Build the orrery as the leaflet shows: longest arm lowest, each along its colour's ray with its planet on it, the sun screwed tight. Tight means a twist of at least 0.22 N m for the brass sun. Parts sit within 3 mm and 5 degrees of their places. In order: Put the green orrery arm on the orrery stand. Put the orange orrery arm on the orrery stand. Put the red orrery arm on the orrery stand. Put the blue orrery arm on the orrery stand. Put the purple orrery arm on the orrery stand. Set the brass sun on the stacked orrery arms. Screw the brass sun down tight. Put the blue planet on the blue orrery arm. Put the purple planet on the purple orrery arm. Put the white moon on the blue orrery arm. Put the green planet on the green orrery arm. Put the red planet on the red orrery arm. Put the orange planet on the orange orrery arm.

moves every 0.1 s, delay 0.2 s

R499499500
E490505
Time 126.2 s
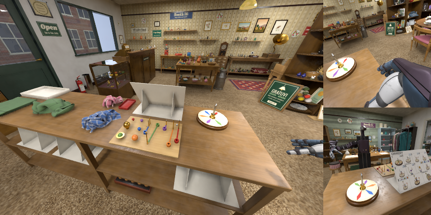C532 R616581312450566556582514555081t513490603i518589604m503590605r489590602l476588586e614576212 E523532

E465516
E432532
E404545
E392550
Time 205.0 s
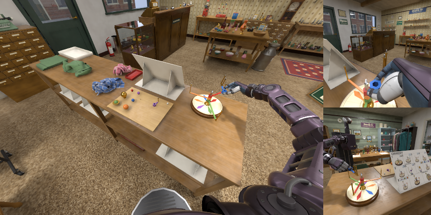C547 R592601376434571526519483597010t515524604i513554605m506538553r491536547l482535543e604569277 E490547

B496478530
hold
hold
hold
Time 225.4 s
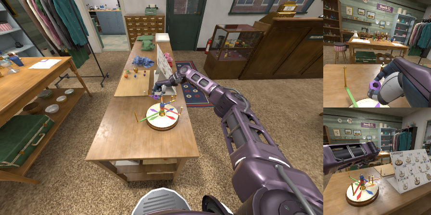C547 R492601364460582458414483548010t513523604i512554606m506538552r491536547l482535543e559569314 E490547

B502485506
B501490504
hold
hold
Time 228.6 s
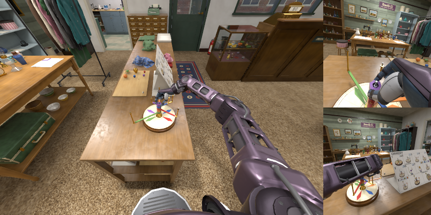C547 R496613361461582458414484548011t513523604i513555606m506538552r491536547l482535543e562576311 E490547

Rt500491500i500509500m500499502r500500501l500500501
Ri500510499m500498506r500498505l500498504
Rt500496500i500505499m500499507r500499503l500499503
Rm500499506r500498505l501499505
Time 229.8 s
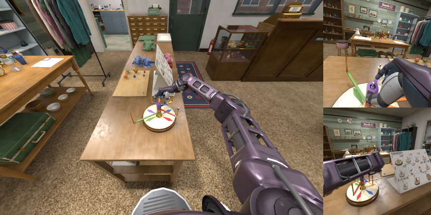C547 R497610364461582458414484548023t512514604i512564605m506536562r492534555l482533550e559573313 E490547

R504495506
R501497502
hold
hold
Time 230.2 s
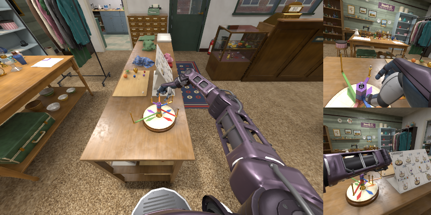C547 R500607369461582458414484548023t512514604i512564605m506536562r492534555l482533550e555571314 E490547

hold
Rt500497501i501503501m499500504
Rt500490502i503512502m499502518
Rt500482500i504517500m499519535
Rt501480498i505519498m500547537
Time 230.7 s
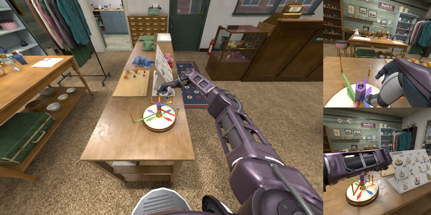C547 R500607369461582458414484548029t512511606i513569606m505536568r492534555l482533550e555571314 E490547

Rt501485497i505514497m501546524
Ri504507499m501532509
Rt500496499i502503499m501516500
hold
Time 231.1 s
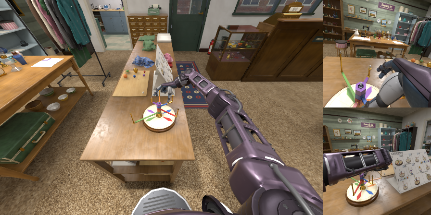C547 R500607369461582458414484548081t513491604i519589604m505582606r492534555l482533550e555571314 E490547

Rm500504499
hold
R499498499500501499500t500509501i500496500m500494500
R499493500501504497500i500490500m500488500
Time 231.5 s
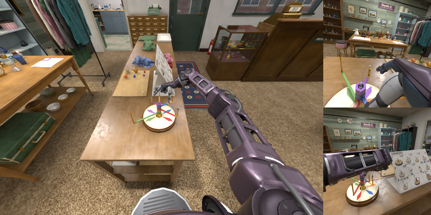C547 R500607369461582458414484548081t513489603i520586605m505590605r492534555l482533550e555571314 E490547

R500489500501509493500t500508501m500488500
R501489502502517488500t500506500m500495500e530483494
R500491503503524484500t500505500m500496500e530478494
R499492504504527482500t500505500i500501500e521473497
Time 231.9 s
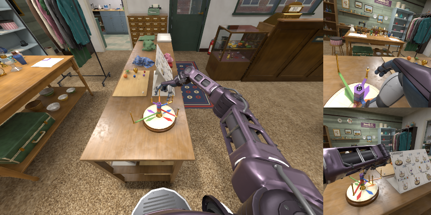C547 R500604370465586464420492559065t513499604i520576606m505578605r492534555l482533550e562568313 E490547

R498492504503527482500t500510500i500496500m500493499r500500499l500500498e511470498
R498493505501528482500t500501500i500499500m500499500r500500501l501500500e499467503
R498493506498528482500m500501500l500500501
R499493507495528483500i500502500r500500501l500500501
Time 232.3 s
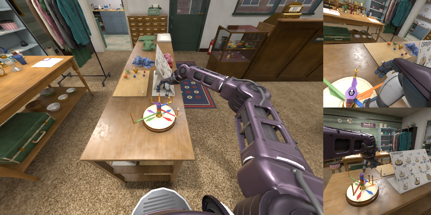C547 R500602373478595479448507585054t513507604i520574605m505573605r492534555l482533549e567556313 E490547

R499493507494528483500
R499494506494526484500t500499500
R498495505495522486500
R498496503496516490500
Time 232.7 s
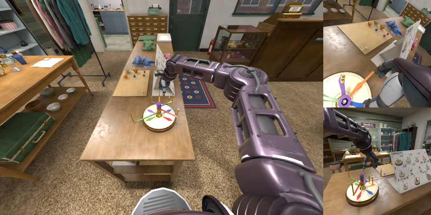C547 R501600376492597478487521597059t513504604i520576605m505575605r492534556l482533550e556546316 E490547

R499498501497510493500
R500498500
hold
hold
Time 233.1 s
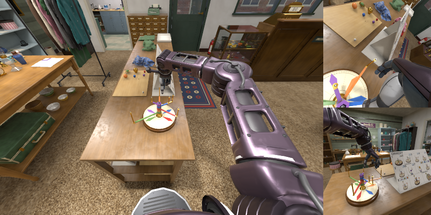C547 R501599377499597474506526596060t513503604i520576605m505575605r492534556l482533550e548544317 E490547

hold
B500501500
B500505498
B500511496
B499518494
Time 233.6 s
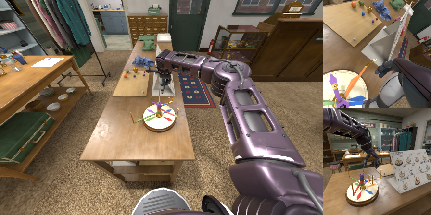C547 R501599377499597474506526596060t513503604i520576605m505575605r492534556l482533550e548544317 E490547

B499525492
B499531490
B499537488
B498542486
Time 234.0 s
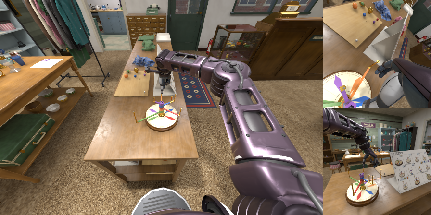C547 R501598377499597474506526596060t513503604i520576605m505575605r492534556l482533550e547544317 E490547

B498547484
R499499498 B498552483
B498557481
B498561480
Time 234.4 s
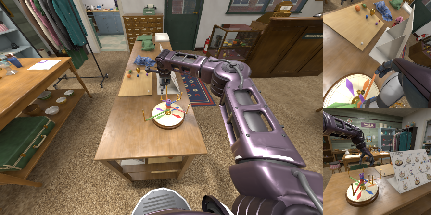C547 R501599377499597474505526596060t513503604i520576605m505575605r492534556l482533550e547544317 E490547

B498565478
B498568477
B498571476
B498573476
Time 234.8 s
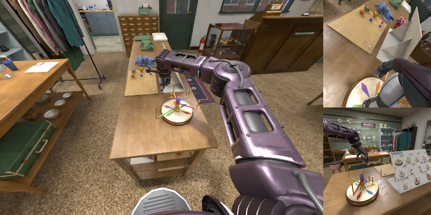C547 R501599377499597474505526596060t513503604i520576605m505575605r492534556l482533550e547544317 E490547

B498575475
B498576475
B498576475
B498578474
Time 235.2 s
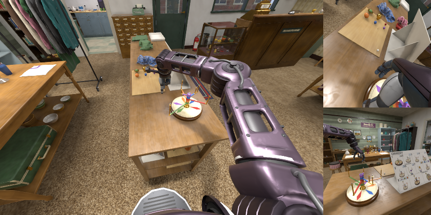C547 R501598377499597474506526596060t513503604i520576605m505575605r492534556l482533550e548544317 E490547

B498578474
B498575475
B498574476
B498572476
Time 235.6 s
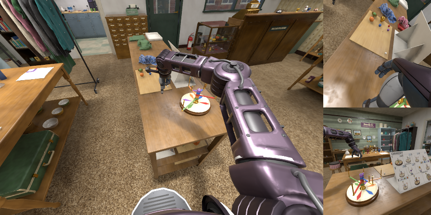C547 R501598377499597474506526596060t513503604i520576605m505575605r492534556l482533550e548544317 E490547

B498569477
B498567478
B498563479
B499558480
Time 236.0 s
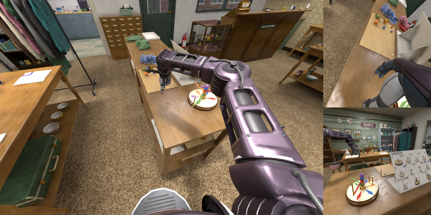C547 R501599377499597474506526596060t513503604i520576605m505575605r492534556l482533550e548544317 E490547

B499555482
B498549484
B498545485
B499539487
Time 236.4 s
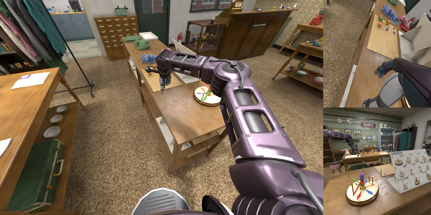C547 R501599377499597474506526596060t513503604i520576605m505575605r492534556l482533550e549544317 E490547

B499534489
B499527491
B499521493
B499515495
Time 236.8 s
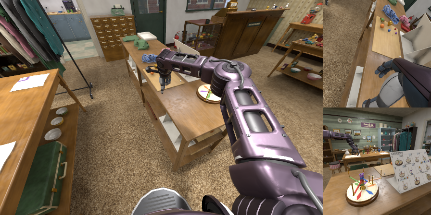C547 R501599377499597474506526596060t513503604i520576605m505575605r492534556l482533550e549544317 E490547

B499509497
B501504498
B504502498
B509504497
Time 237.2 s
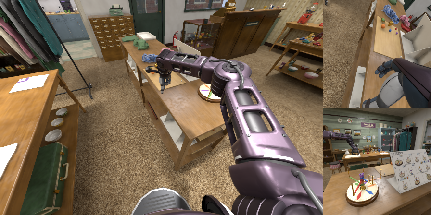C547 R501598377499597474506526596060t513503604i520576605m505575605r492534556l482533550e549544317 E490547

B515508495
B522511493
B528514490
B532517488
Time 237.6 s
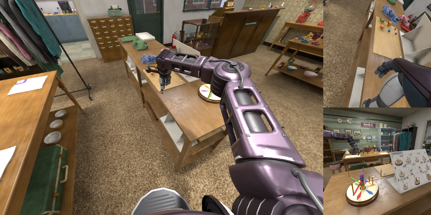C547 R501598377499597474505526596060t513503604i520576605m505575605r492534556l482533550e547545318 E490547

B537520487
B542522485
B547523483
B551525482
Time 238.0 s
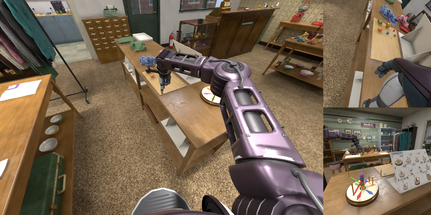C547 R501598377499597474506526596060t513503604i520576605m505575605r492534556l482533550e548544318 E490547

B556528480
B557529479
B561531478
B563532478
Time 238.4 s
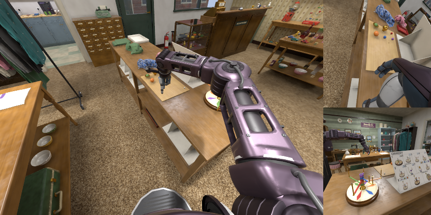C547 R501599377499597474506526596060t513503604i520576605m505575605r492534556l482533550e548544317 E490547

B566533477
B567533476
B569534475
B569534476
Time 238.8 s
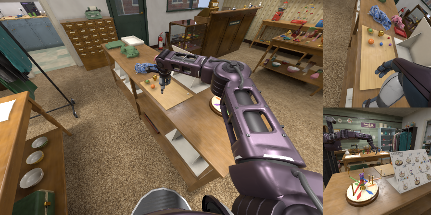C547 R501598377499597474506526596060t513503604i520576605m505575605r492534556l482533550e548544317 E490547

B569535476
B567534476
B566533476
B566533477
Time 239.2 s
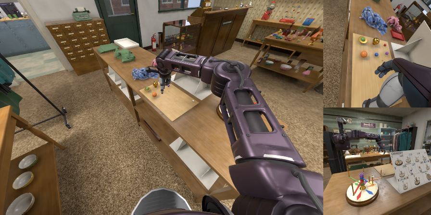C547 R501599377499597474506526596060t513503604i520576605m505575605r492534556l482533550e549544317 E490547

B563532478
B560530478
B558529479
B555527480
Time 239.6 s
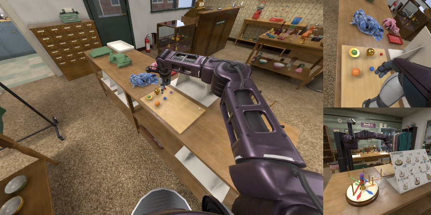C547 R501599377499597474506526596060t513503604i520576605m505575605r492534556l482533550e549544317 E490547

B550525482
B546523484
B542522485
B536519487
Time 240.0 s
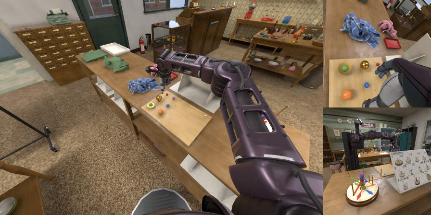C547 R501599377499597474506526596060t513503604i520576605m505575605r492534556l482533550e548544317 E490547

B532516489
B526513491
B520510493
B514508494
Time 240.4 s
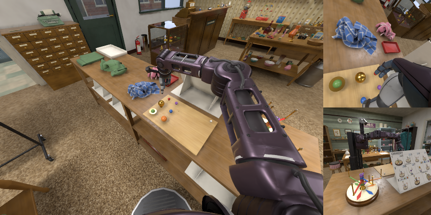C547 R501599377499597474506526596060t513503604i520576605m505575605r492534556l482533550e549544317 E490547

B508505497
hold
hold
hold
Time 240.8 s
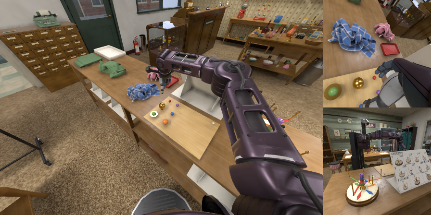C547 R501598377499597474506526596060t513503604i520576605m505575605r492534556l482533550e549544317 E490547

hold
hold
hold
hold
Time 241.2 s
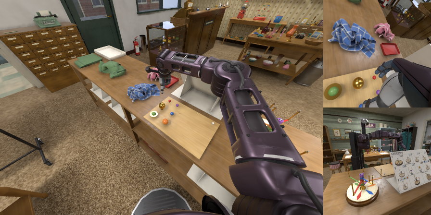C547 R501599377499597474506526596060t513503604i520576605m505575605r492534556l482533550e548544317 E490547

R502511500
R505525502500501500500
R508542504
R509550505500501500500
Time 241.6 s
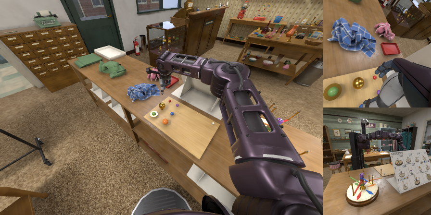C547 R502604378499597474506526596060t513503604i520576605m505575605r492534556l482533550e548547318 E490547

R509551504501501500500
R507545502501501500500e496522500
R504534500e496517499
R501522500
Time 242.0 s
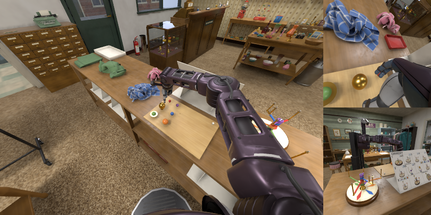C547 R506624380498596474507526596060t513503604i520576605m505575605r492534556l482533550e547558317 E490547

R500510500
R499503499
hold
hold
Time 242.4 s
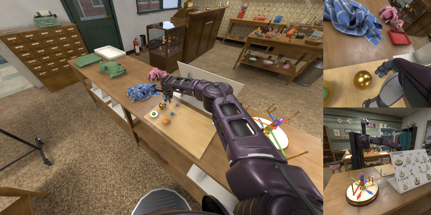C547 R506630380498597474507526596060t513503604i520576605m505575605r492534556l482533550e546562317 E490547

R493503500
R486506500
R485508500
R488508500
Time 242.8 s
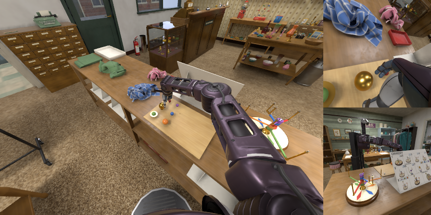C547 R504632380498597474507526596060t513503604i520576605m505575605r492534556l482533550e543563318 E490547

R492508500
R495508499
R497505499
hold
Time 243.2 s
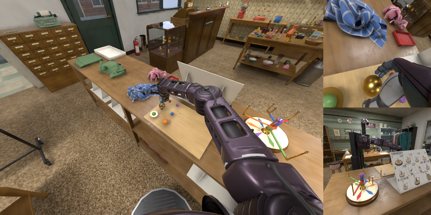C547 R500635381498597474507526596060t513503604i520576605m505575605r492534556l482533550e539566317 E490547

hold
Rt500506500i500496500m500495500
hold
R500499499500501500500i500496500m500495500
Rt500505500i500495500m500495500
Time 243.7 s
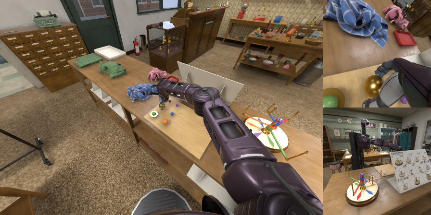C547 R500636381498597474507526596055t513506604i520574605m505573605r492534556l482533550e538567317 E490547

Rt500505500m500495500
Ri500495500m500495500
Rt500504500i500495500m500495500
Rt500504500i500495500m500501500
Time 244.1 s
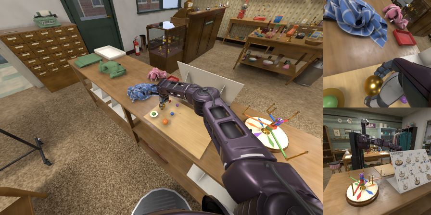C547 R500636381498597474508526596043t513512604i520568605m505567605r492534556l482533550e539567317 E490547

Rt500499500i500499500m500499500
Rt500508499i500497499m500496499r500500499l500500499
Rt501517497i499492499m500491498r500500497l501500498
Rt502523495i499489498m500489497
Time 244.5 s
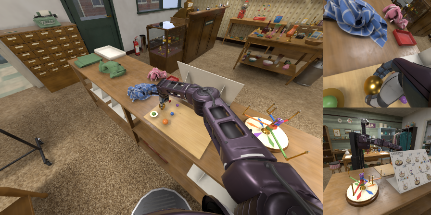C547 R500636381498597474508526596040t513513604i520566605m505566605r492534555l482533550e539567317 E490547

Rt501518496i499491499m500491498l501500498
Rt501515497r500500498l501500498
Rr500500498
Rr500500498l500500498
Rr500500498l500500498
R499498499
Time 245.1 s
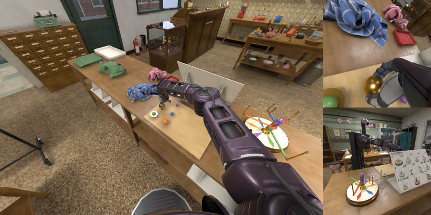C547 R500636381498597474508526596038t513515604i520565605m505565605r492533551l483533546e539567317 E490547

R499493499r500500498l500500498
R500488498500499500500
R504483497500496500500
R511481496500492500500r500501499l500501499
R523478493500485500500t501518497i499490499m500490498
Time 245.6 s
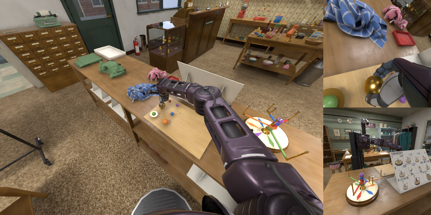C547 R501633380498597474507526596038t513514604i520565605m505565605r492533549l482533544e541564317 E490547

R535474490500477500500t501520495i499489498m500489497r500501499e547480495
R543472487500472500500t502523495i499488498m500488497l500501499
R545471486500470500500r500501499
R544471486500470500500
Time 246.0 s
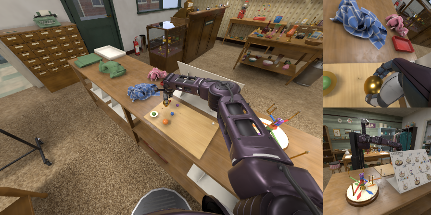C547 R514622377506597475478526594037t513514604i520564605m505565605r492534548l482534543e559557315 E490547

R544470487499470500500t502523494l500501500
R543471487499471500500
R542472487500472500500r499501499
R540473487500472500500
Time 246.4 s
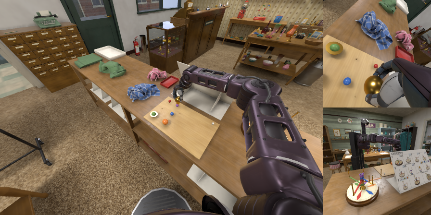C547 R531612373515597479445526580037t513515604i520564605m506565605r492535547l482535543e576554308 E490547

R540473488499472499500
R541473488499472499500e515492488
R540474487499473500500e512486490
R538475488500475500500e509482492
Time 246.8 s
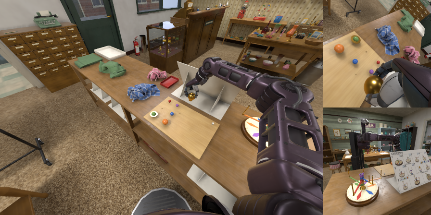C547 R548601368522597486419526552037t513515604i520564605m506565605r491536547l482535543e585551303 E490547

R535477489500477500500e506483493
R526482491500483500500e503483495
R516488494499488499500e498483498
R507494497e497489499
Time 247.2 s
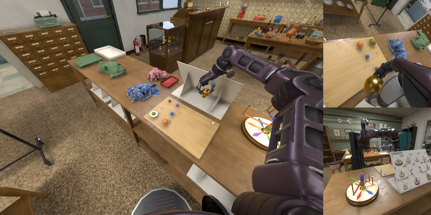C547 R564591364525597495405525520037t513515604i520564605m506565605r491536547l482535543e588544299 E490547

hold
R500498499500500500500
hold
hold
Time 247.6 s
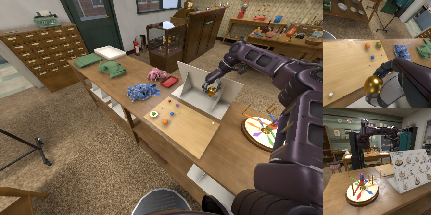C547 R567590363526597496405526514037t513515604i520564605m506565605r491536547l482535543e588541299 E490547

hold
R498499499 B497499501
B492496504
B486493507
B480490509
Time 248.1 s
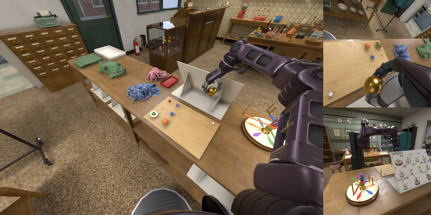C547 R567590363526597496405526514037t513515604i520564605m506565605r491536547l482535543e588541298 E490547

B474487511
B468484514
B463482517
B458479519
